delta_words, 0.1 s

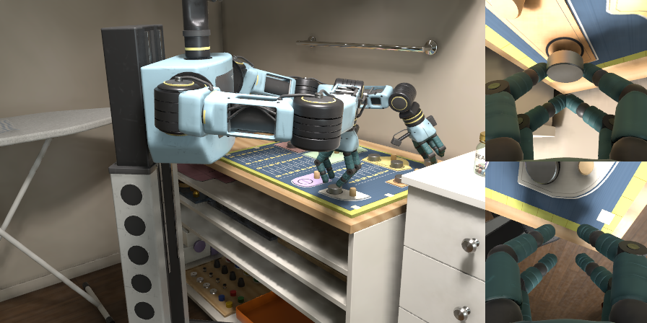R 223 419 1140, -10 99 7, 81 12 -57, 22, tips 19 -19 131, 19 19 131, -19 19 131, -19 -19 131. L 568 449 1372, 52 85 4, -8 0 100, 30, tips 19 22 130, 19 -24 131, -19 -5 125, -19 5 126. Base. Camera 506, -1 31 95, 100 4 0

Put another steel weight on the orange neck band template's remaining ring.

R right 0 open 1t500500500i500500500m500500500r500499500 L right 5 down 17 away 1 tipaway 0 close 15t500482494i500531486m500513493r500487493
